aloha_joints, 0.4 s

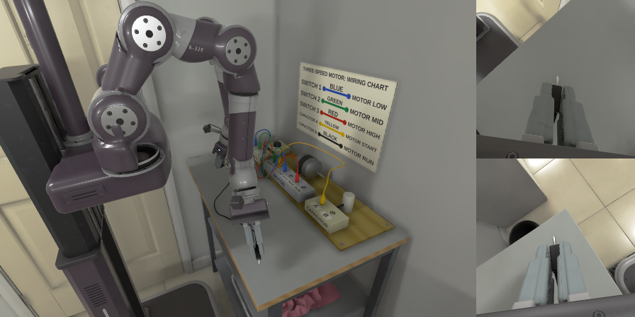R joints 2 31 62 94 -93 34 28, 288 -321 94, -8 -56 -82, -92 36 -16, 11. L joints -24 58 10 105 -27 31 -2, 342 120 102, -23 36 -90, 80 59 4, 11. Torso joints 874. Base. Camera 97 -730 610, 31 82 -49, 92 -39 -6
[-0.423, 1.010, 0.173, 1.835, -0.475, 0.545, -0.043, 0.12, 0.027, 0.537, 1.076, 1.636, -1.620, 0.599, 0.481, 0.12, 0.874, 0.000, 0.000, 0.000]

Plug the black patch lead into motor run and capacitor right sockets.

[-0.503, 0.870, 0.168, 1.907, -0.203, 0.264, -0.102, 0.00, 0.192, 0.340, 1.025, 1.686, -1.604, 0.321, 0.526, 0.00, 0.874, 0.000, 0.000, 0.000]
